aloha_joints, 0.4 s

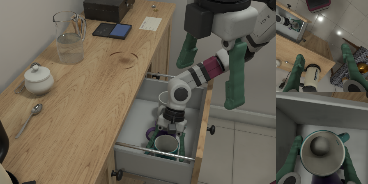R joints 2 27 59 -124 50 -64, 398 -306 633, 36 25 -90, 57 -82 0, 100. L joints 113 1 2 -156 108 -156, 524 -47 1147, 0 0 -100, 0 100 0, 100. Torso joints 738. Camera 796 225 1421, -38 -68 -63, -87 49 0
[1.980, 0.020, 0.030, -2.720, 1.885, -2.724, 1.00, 0.032, 0.473, 1.035, -2.161, 0.874, -1.110, 1.00, 0.738]

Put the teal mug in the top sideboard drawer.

[1.985, 0.020, 0.021, -2.720, 1.880, -2.726, 1.00, -0.012, 0.538, 1.262, -2.201, 0.995, -0.937, 1.00, 0.738]
